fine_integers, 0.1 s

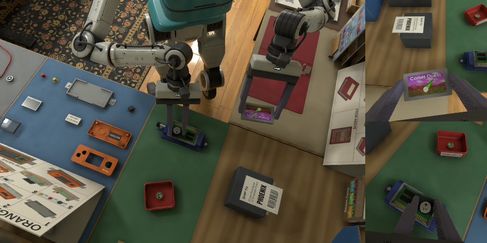R 541 -217 876, 46 -13 -88, -26 -97 0, 33. L 581 28 968, 46 -22 -86, -44 -90 0, 99. Camera 835 -326 1661, -37 16 -91, 28 96 5
54061,-21748,87581,29559,-3896,7466,3337,58108,2846,96755,28438,-6591,7893,9907

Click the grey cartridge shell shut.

54038,-21782,87988,29564,-3894,7467,3337,58027,2220,96606,28414,-6651,7889,8908
